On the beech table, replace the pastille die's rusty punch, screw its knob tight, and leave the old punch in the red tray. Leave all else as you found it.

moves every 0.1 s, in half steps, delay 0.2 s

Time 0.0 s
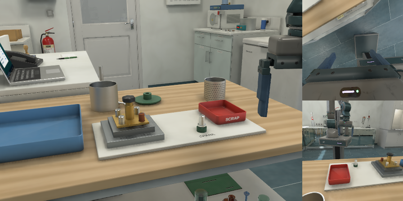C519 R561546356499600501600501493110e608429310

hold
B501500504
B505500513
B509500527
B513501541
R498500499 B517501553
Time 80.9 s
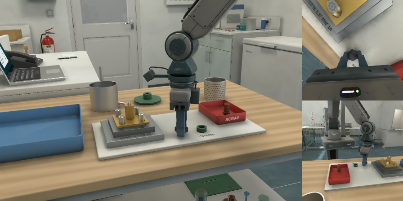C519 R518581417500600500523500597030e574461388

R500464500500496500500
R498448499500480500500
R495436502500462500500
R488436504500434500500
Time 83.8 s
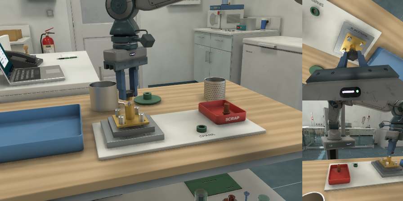C519 R483557423499600500431500427030e567483400

R501508498
R501508498
R500510500
R500510500
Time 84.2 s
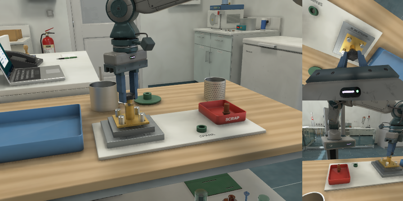C519 R483559423499600500431500427030e567483400

R500514500
R500516500
R500500500
hold
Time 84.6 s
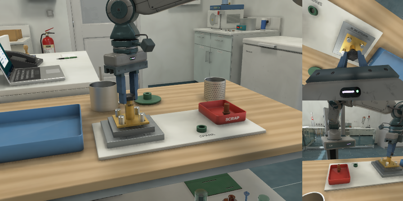C519 R483559423499600501431500427030e566484400

hold
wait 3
R500502500500504500500
R500502500500514500500
R500504500498548499500
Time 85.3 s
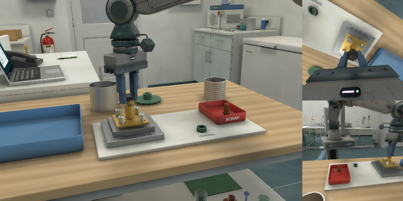C519 R483559423500600500431500427030e566484400

R500504500498582499500
R500504500500602500500
R500504500500610500500e493482486
R500504500498612499500
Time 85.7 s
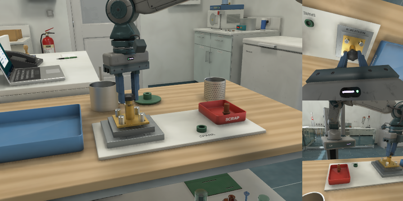C519 R483559423500600500411500454030e565481398

R500504500500612500500
R500504500500612500500
R500504500500612500500e489484485
R500504500500610500500
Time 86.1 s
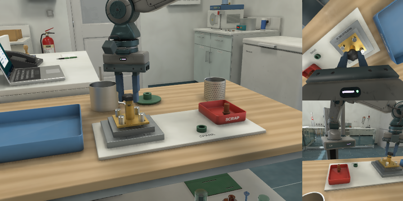C519 R483559423500600500406500535030e563477395

R500504500500610500500
R500504500500612500500
R500504500500612500500
R500504500500612500500
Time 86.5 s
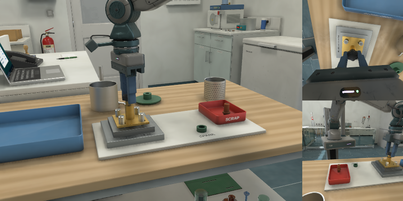C519 R483559423500600500463500593030e560473391

R500504500500612500500e485490483
R500504500500612500500
R502504501498610499500
R501504503498610499500
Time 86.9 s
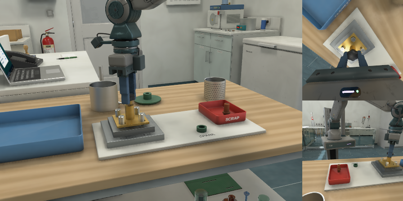C519 R483559422499600500545500589030e557469386

R501504503500612500500
R501504503501612498500
R501504503499612497500
R502504501500612500500e483494483
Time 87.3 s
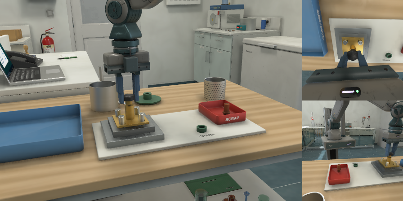C519 R483559422499600500596501527030e553467381

R504504501501612498500
R504502501499612497500
R504502501499610497500
R504502501501610498500
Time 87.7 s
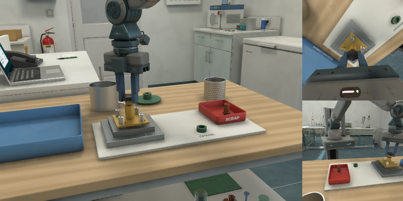C519 R483560422499600500584501446030e549465376

R504502501499612497500
R504502501499612497500
R506502502499610497500e483502483
R506502502499606497500
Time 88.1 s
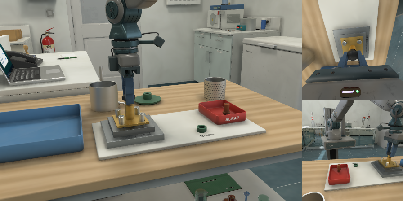C519 R482560422499600500516500401030e544465370

R506502502499596497500e471506471
R504502501498560499500
hold
hold
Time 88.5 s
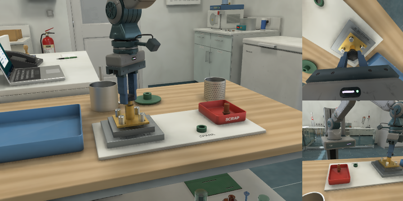C519 R482560422499600500442499419030e539465365

hold
R500500500500500500500
hold
hold
hold
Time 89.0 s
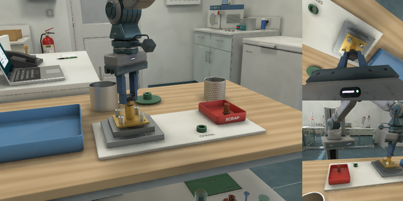C519 R482560422499600500434499425030e538465364

R502500501500500500514
hold
hold
hold
R500500500500486500500
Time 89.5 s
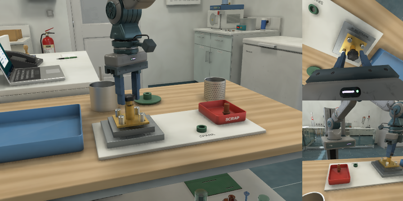C519 R483560423499600500434499425044e538465364

R502500501500454500500e496502499
R504502501498424499500
R503502499500404500500
R502500501500394500500
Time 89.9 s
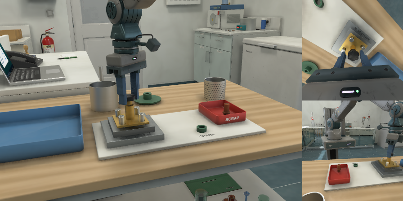C519 R483560423499600500453500412044e538465364

R501498498500390500500
R498500499500388500500
R500500500500388500500
R500500500499390502500
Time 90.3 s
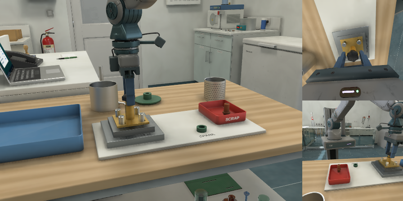C519 R483560422500600500531500405044e541465368

R500500500497390501500
R500500500500390500500
R500500500500390500500
R501500498500390500500e524506527
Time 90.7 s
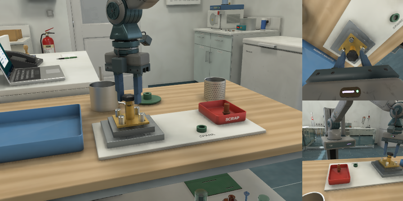C519 R483560423499600500591501460044e546465373

R500500500500390500500
R500500500500390500500
R500498500500390500500
R500500500498390499500
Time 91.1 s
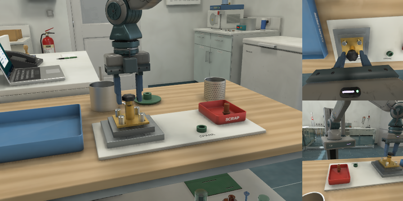C519 R483560423499600500591500541044e550466378

R500500500498390499500
R500500500499388502500
R500500500499388502500
R500500500500390500500
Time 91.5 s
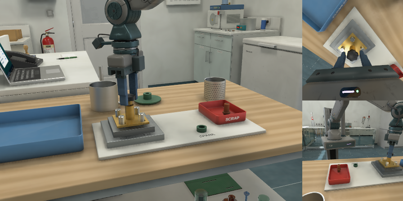C519 R483560423500600500531500595044e554468383

R498500499500390500500e520516525
R500500500500390500500
R502500501500390500500
R500500500499394502500
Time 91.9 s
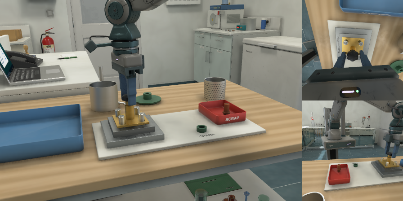C519 R483560422500600500450500586044e558471388

R498498499499404502500
R500500500500426500500
R500500500500462500500
R500500500
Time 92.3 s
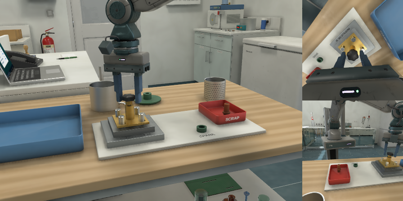C519 R483560423500600500404500529044e561474392

hold
R501500498500502500460
R500500500500500500460
R500500500500500500462
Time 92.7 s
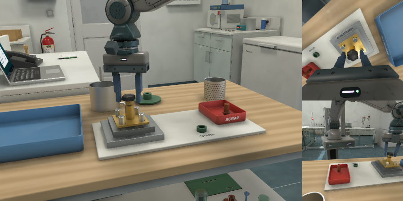C519 R483560423500600500402500519044e562475393

hold
R500500500500514500500
R500500500500546500500
R500500500500576500500e494490489
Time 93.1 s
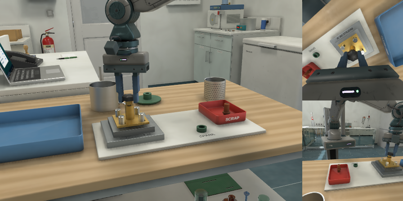C519 R483560422500600500402500520030e561475393

R500500500500596500500
R500500500500606500500
R500500500501610498500
R500500500501610498500
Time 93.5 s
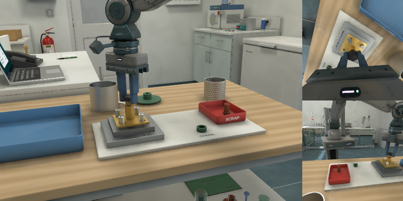C519 R483560422499600500431500572030e560473390

R502500501500610500500
R502500501501612498500e486488481
R502500501501612498500
R502500501501610498500
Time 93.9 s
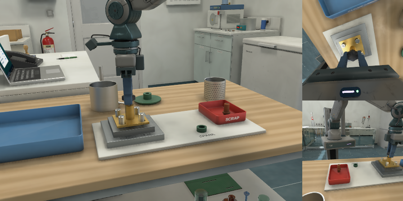C519 R483560422499600500507500600030e556469385

R501500498499610497500
R501500498498610499500
R501500498499610497500
R501502498499610497500
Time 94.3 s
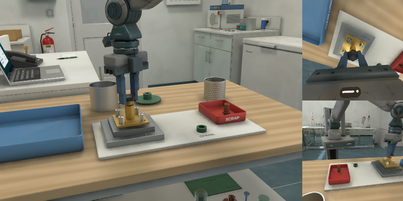C519 R483560422499600500579501561030e552467381

R501502498500612500500
R502502501500612500500
R502502501498610499500e483500483
R502502501498610499500
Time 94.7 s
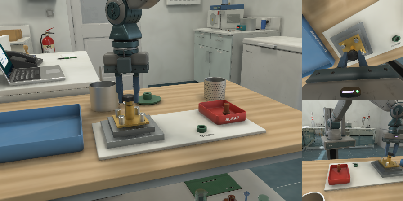C519 R483560422499600500598501482030e548465375

R500502500500610500500
R500502500501610498500
R500502500499610497500
R500502500500612500500
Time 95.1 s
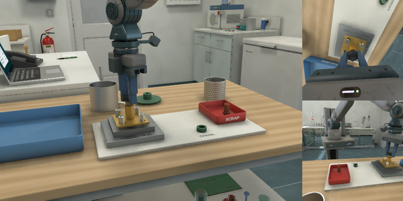C519 R483560422499600500553501415030e544465370

R500502500501612498500e483504483
R500502500499606497500
R502502501500594500500
R502500501500574500500e472508474
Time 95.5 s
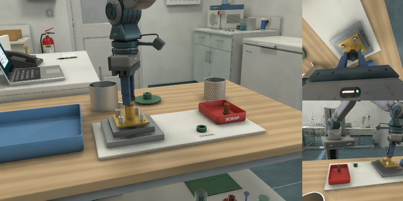C519 R483560422499600500472500404030e539465365

R502500501498538499500
R500500500500510500500
hold
hold
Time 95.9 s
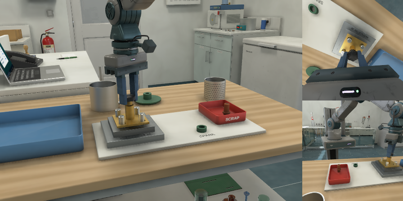C519 R483560422499600500434500425030e535466361

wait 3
R499502502
hold
hold
R499502502500500500514
hold
hold
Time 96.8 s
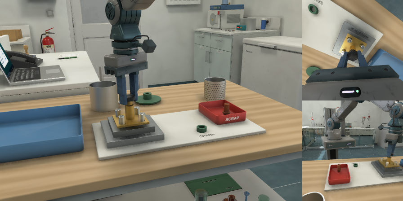C519 R483560422499600500434500425030e535466361

hold
R501498498500488500500
R500500500500456500500
R502500501500424500500
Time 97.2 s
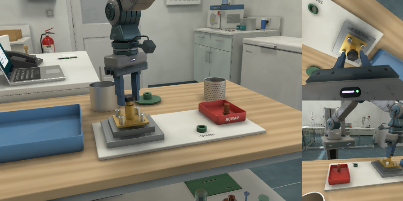C519 R482560422499600500434500425044e535467361

R502500501500402500500
R500500500498392499500
R500500500498390499500
R500500500499390502500
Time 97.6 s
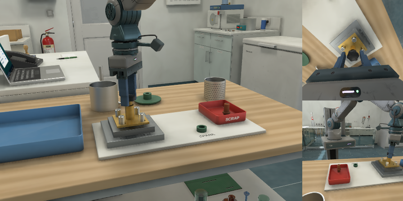C519 R483560422499600500480500402044e538466364

R500498500499390502500
R501498498500390500500
R500500500500390500500
R500500500500390500500
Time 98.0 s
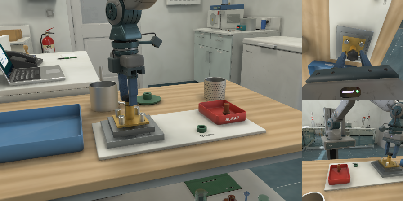C519 R483560423499600500559500419044e542465369

R502500501498390499500
R500502500498390499500
R500500500499388502500
R500500500499388502500
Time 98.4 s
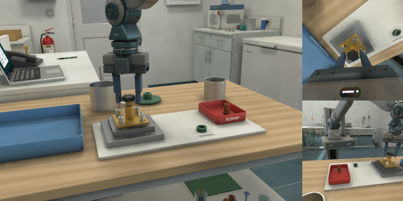C519 R483560423500600500599500489044e546465373

R500498500500390500500e524508527
R500500500500390500500
R500500500500390500500
R501500498500390500500
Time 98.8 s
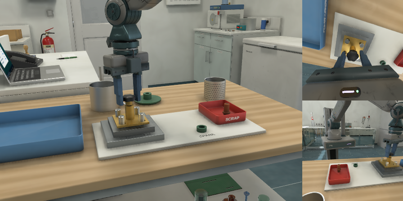C519 R483560422500600500574500567044e550467379

R500500500500390500500
R502500501499390502500
R500500500499390502500
R500500500500390500500
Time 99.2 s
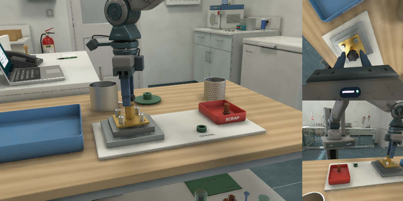C519 R483560423500600500500500600044e554468384

R500500500500390500500
R500500500500394500500
R500500500500404500500e517518522
R500500500500426500500
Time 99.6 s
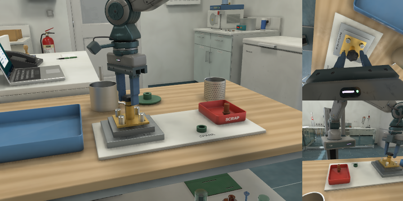C519 R483560423499600500426500567044e558471388

R500500500500462500500
hold
hold
R500500500500500500460
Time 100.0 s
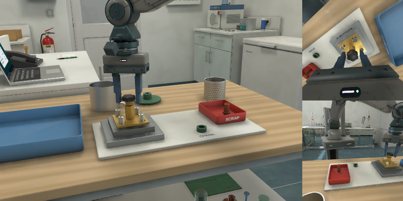C519 R483560423500600500402500520044e561474392

R500500500500500500460
R500500500499500502469
hold
R500500500500514500500
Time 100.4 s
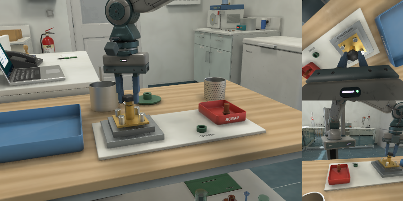C519 R483560423500600500402500519030e560474392

R500500500500546500500
R500500500500576500500
R500500500500596500500
R500500500500606500500
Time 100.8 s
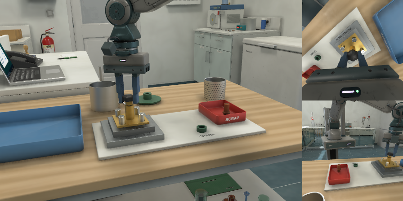C519 R483560423500600500406500534030e560473391

R500500500500610500500
R500500500501612498500
R500500500501612498500
R500500500501610498500e483492483
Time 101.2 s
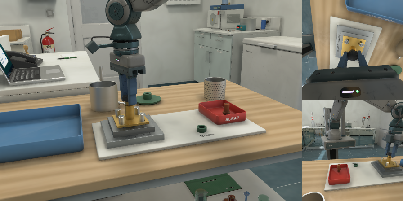C519 R483560423499600500456500590030e557470386

R500500500501610498500
R499500502501610498500
R499500502501610498500
R499500502500612500500
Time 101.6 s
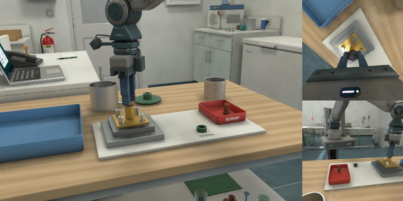C519 R483560422499600500538500593030e553467382

R499500502498612499500
R499500502499610497500
R499500502499610497500
R499500502500610500500
